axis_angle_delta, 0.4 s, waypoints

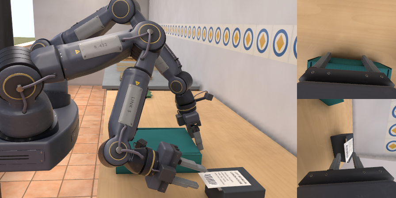R 502 -290 86, 94 3 -34, 34 1 94, 37. L 594 17 55, 31 -1 -95, -2 -100 0, 100. Base. Camera 274 -937 458, 14 96 -25, 99 -14 3

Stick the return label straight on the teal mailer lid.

right position: 2.3 0.1 -0.7; rotation: 0.14 -0.99 -0.01 3.1; gripper: 3.2
base: 0.0 0.0 0.0
